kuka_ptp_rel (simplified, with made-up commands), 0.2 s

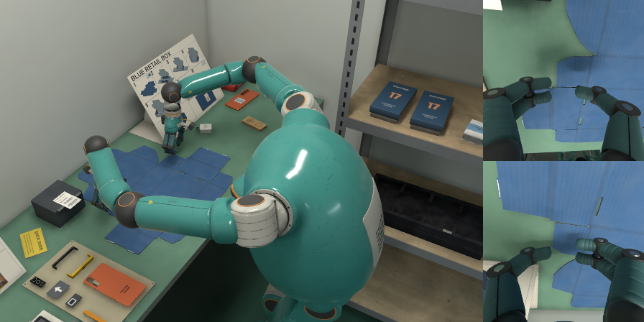R joints 82 70 -68 90 -90 79 127, 533 -299 51, 1 6 -100, -1 100 6, 32, tips 0 -25 130, 12 24 130, -12 24 130. L joints 94 25 -61 54 -103 89 -54, 603 31 58, -1 -7 -100, -19 -98 7, 32, tips 0 25 130, 12 -24 131, -12 -24 131. Torso joints 444. Base. Camera -188 1023 1201, 26 -73 -63, -95 -33 -1

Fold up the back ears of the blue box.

R: GRIP(32.6)
L: PTP_REL {A1 -0.02, A2 -0.12, A3 -0.03, A4 -0.22, A5 -0.03, A6 -0.10, A7 -0.10}
L: GRIP(31.4)
